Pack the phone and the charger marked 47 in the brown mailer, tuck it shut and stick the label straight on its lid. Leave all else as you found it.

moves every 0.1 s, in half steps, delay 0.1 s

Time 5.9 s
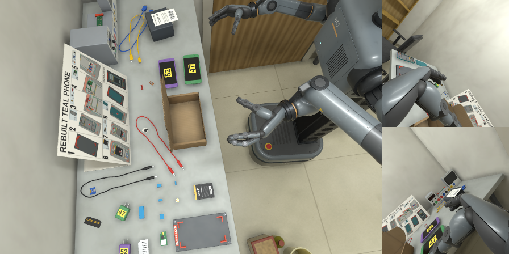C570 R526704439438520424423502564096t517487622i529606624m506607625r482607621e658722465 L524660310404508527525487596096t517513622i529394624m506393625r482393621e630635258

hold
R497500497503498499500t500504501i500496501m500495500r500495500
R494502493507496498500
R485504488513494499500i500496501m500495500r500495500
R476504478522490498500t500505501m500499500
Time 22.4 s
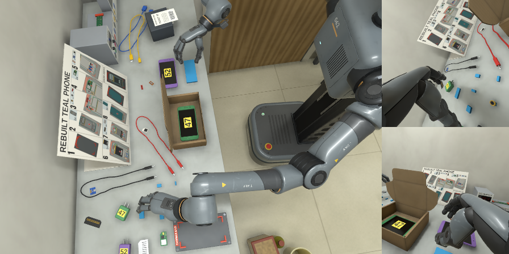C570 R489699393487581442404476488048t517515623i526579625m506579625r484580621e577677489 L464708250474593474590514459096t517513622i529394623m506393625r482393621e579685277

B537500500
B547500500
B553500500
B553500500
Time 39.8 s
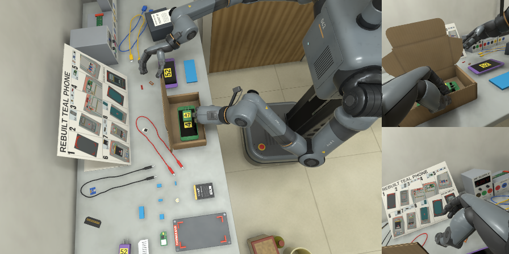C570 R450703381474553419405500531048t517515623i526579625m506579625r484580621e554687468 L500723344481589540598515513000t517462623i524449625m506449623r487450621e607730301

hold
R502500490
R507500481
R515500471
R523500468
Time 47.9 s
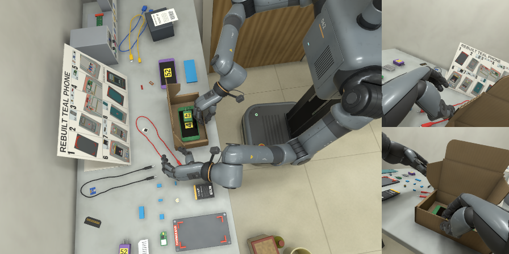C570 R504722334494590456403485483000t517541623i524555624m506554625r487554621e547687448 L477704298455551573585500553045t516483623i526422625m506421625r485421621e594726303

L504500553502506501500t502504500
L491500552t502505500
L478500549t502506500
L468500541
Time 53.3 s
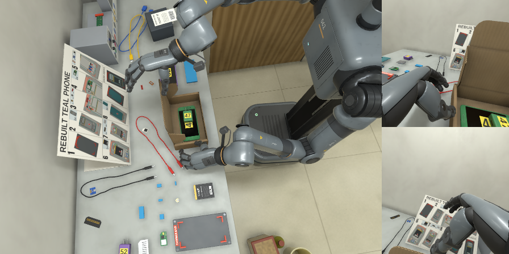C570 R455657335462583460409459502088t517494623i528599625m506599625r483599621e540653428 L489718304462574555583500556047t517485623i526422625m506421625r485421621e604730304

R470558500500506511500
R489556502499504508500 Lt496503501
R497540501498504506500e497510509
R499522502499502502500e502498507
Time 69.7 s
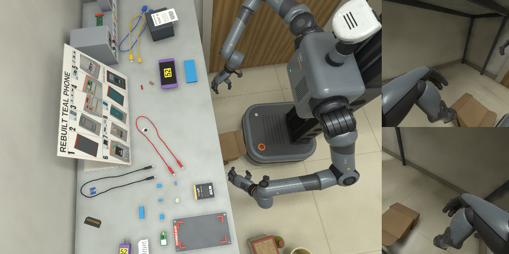C570 R536820422521595478403518482059t517509624i527585625m506585625r484585621e579713499 L553828299511577563599500484060t517491624i527415625m506415624r484415621e653765286

R500540500e500540500 L500538500e502540501
R500540500e500540500 L500540500e500540500
R500538500e500540500 L500540500e500540500
R500540500e500540500 L500542500e500540500
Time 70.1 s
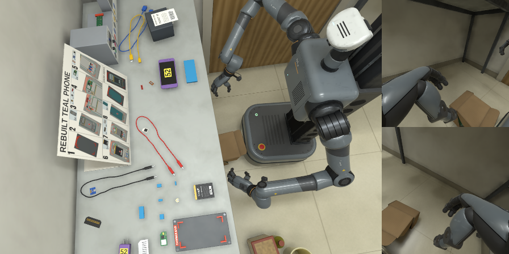C570 R536829422521595478403518482059t517509624i527585625m506585625r484585621e579722499 L553836299511577563599500484060t517491624i527415625m506415624r484415621e653774286

R500542500e500540500 L500540500e500540500
R500540500e500540500 L500538500e500540500
R500540500e500540500 L500540500e500540500
R500538500e500540500 L500540500e500540500
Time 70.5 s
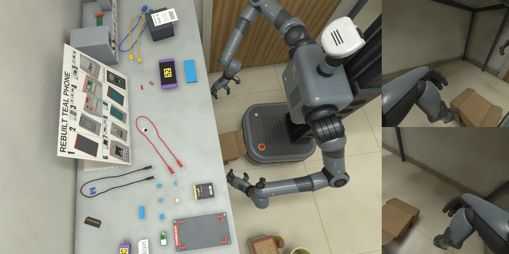C570 R536838422521595478403517482059t517509624i527585625m506585625r484585621e579730499 L553845299511577563599500484060t517491624i527415625m506415624r484415621e653783286

R500540500e500540500 L500540500e500540500
R500538500e500538500 L500538500e501540498
R500542500e500542500 L500542500e500542500
R500542500e500542500 L500542500e500542500
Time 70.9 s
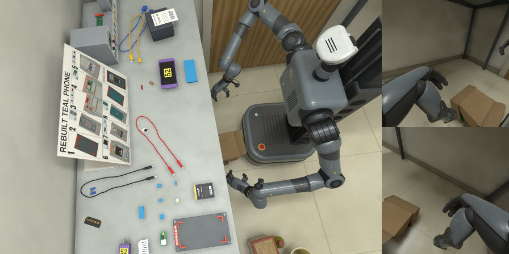C570 R536846422521595478403517482059t517509624i527585625m506585625r484585621e579739499 L553854299511577563599500484060t517491624i527415625m506415624r484415621e653792286

R500542500e500542500 L500542500e500542500
R500540500e500542500 L500540500e500542500
R500540500e502540501 L500540500e500542500
R500540500e500540500 L500540500e500540500
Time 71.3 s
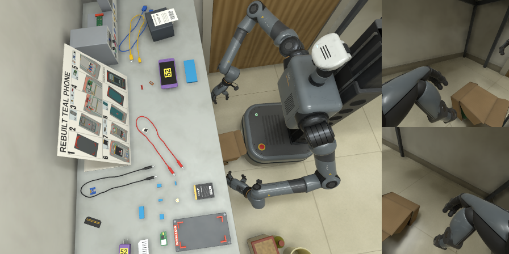C570 R536856422521595478403518482059t517509624i527585625m506585625r484585621e579748499 L553863299511577563599500484060t517491624i527415625m506415624r484415621e653801286

R500540500e500540500 L500540500e500540500
R500542500e500542500 L500542500e500540500
R500540500e500540500 L500540500e500540500
R500534500e502536501 L500534500e503538499
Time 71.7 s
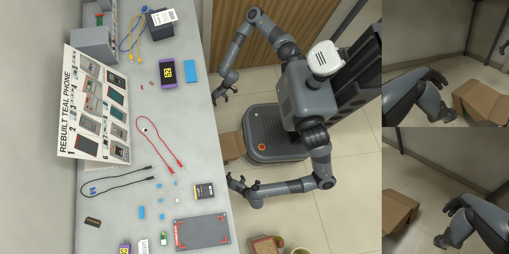C570 R536865422521595478403517482059t517509624i527585625m506585625r484585621e579757499 L553872299511577563599500484060t517491624i527415625m506415624r484415621e653809286

R500528500e504532501 L500528500e505538498
R500522500e504526501 L500522500e503530499
R500516500 L500516500e500518500
R500510500 L500510500e500508500
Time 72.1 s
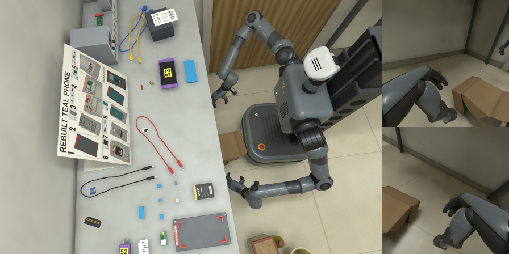C570 R536869422521595478403517482059t517509624i527585625m506585625r484585621e580763499 L553877299511577563599500484060t517491624i527415625m506415624r484415621e654816286

hold
hold
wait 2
R500502500 L500502500
R500510500e500508500 L500510500e500510500
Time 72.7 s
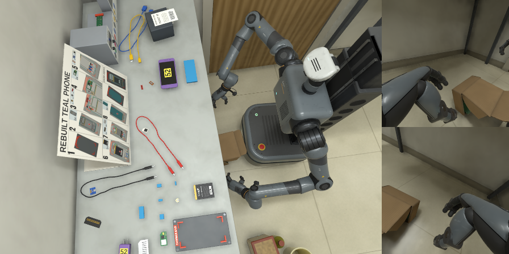C570 R536870422521595478403517482059t517509624i527585625m506585625r484585621e580763499 L553878299511577563599500484060t517491624i527415625m506415624r484415621e654816286

R500522500e500522500 L500522500e500522500
R500534500e500534500 L500534500e500534500
R500544500e498542499 L500544500e499542502
R500554500e496550499 L500554500e497546503
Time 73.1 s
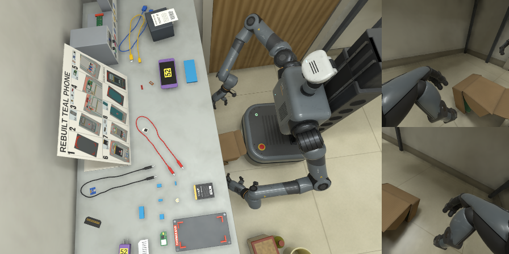C570 R536877422521595478403518482059t517509624i527585625m506585625r484585621e579770499 L553885299511577563599500484060t517491624i527415625m506415624r484415621e654823286

R500548500e498546499 L500548500e497544501
R500542500e500542500 L500542500e500540500
R500540500e500540500 L500540500e500540500
R500540500e500542500 L500542500e500540500
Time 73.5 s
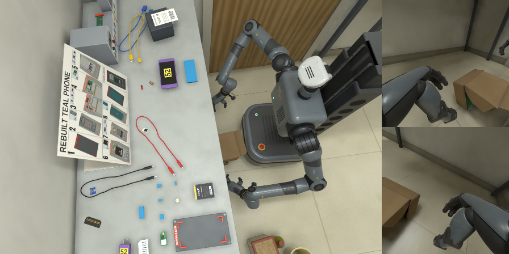C570 R536887422521595478403517482059t517509624i527585625m506585625r484585621e579780498 L553895299511577563599500484060t517491624i527415625m506415624r484415621e653832286

R500538500e502538501 L500538500e503540499
R500542500e500542500 L501540498e502542501
R500542500e500542500 L501542498e500542500
R500540500e500540500 L500540500e500540500
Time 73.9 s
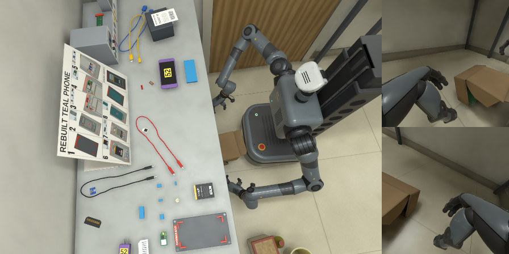C570 R536896422521595478403518482059t517509624i527585625m506585625r484585621e579789499 L553904299511577563599500484060t517491624i527415625m506415624r484415621e653841286

R500538500e500540500 L500540500e500540500
R500540500e500540500 L500540500e500540500
R500540500e500540500 L500538500e500540500
R500538500e500538500 L500538500e502540501
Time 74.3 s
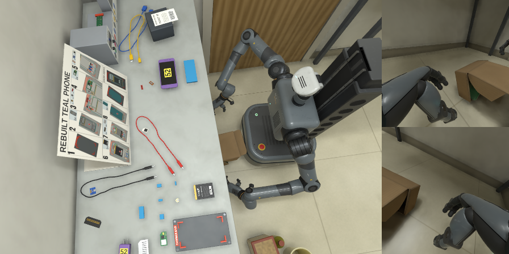C570 R536905422521595478403518482059t517509624i527585625m506585625r484585621e579798499 L553913299511577563599500484060t517491624i527415625m506415624r484415621e653850286

R500532500e502536501 L502534501e503538499
R500520500e504526501 L502522501e505530498
R500508500 L500508500
hold
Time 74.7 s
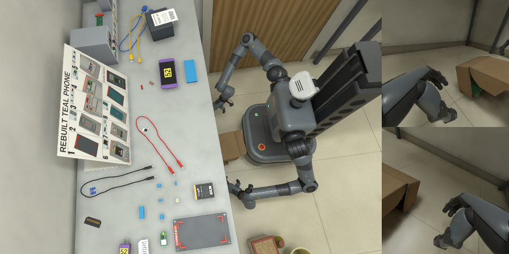C570 R536910422521595478403517482059t517509624i527585625m506585625r484585621e580803499 L554918299511577563599500484060t517491624i527415625m506415624r484415621e654856286

hold
hold
hold
L504506508504498500500t500497500i500502500m500503500r500503500
L510512519509498499500t500491500i499508500m500508500r501508500
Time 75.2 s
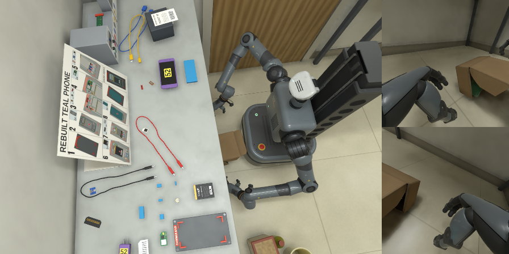C570 R536910422521595478403517482059t517509624i527585625m506585625r484585621e580803499 L554918299511576564599500484060t517491624i527415625m506415624r484415621e654856286

L519522535513496499500t500488500i499511500m500512500r501512500
L526528546518492498500t500489500i499512500m500512500r501512500
L529534553520492499500t500490500i499512500m500511500r501512500
L530536556522492498500t500491500i499513500m500511500r501512500
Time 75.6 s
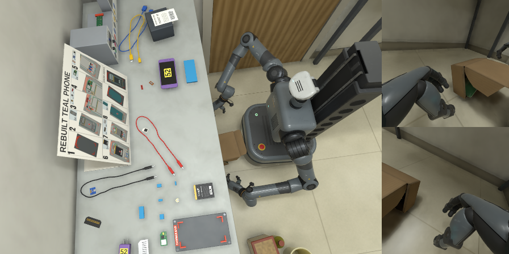C570 R536910422521595478403517482059t517509624i527585625m506585625r484585621e580803499 L558922308508569572599500488035t517479624i526428625m506428624r485428621e657858292

L530534556522492498500t500490500i499506500m500510500r501507500
L529532553520492497500t500491500i499506500m500505500r500505500
L523528543516494497500t500496500m500503500r500503500
L517520530511494500500t500498499i500503499m500501500
